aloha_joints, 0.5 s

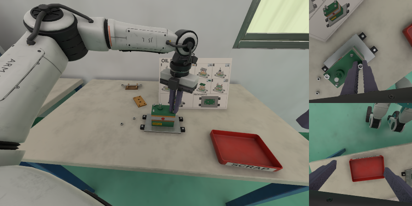R joints 145 47 -116 96 -52 103 -135, 400 -259 273, 0 1 -100, 0 100 1, 128. L joints 118 21 -111 83 -63 83 43, 499 94 123, 1 0 -100, -23 -97 0, 12. Torso joints 298. Base. Head 24 38. Camera 149 35 430, 72 32 -62, 40 -92 0
[2.058, 0.361, -1.936, 1.450, -1.099, 1.456, 0.751, 0.09, 2.538, 0.817, -2.030, 1.681, -0.910, 1.792, -2.354, 1.00, 0.298, 0.000, 0.000, 0.000, 0.414, 0.668]

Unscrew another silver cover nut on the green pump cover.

[2.165, 0.317, -2.098, 1.455, -0.962, 1.363, 1.836, 0.00, 2.539, 0.818, -2.030, 1.682, -0.910, 1.793, -2.353, 1.00, 0.298, 0.000, 0.000, 0.000, 0.412, 0.667]
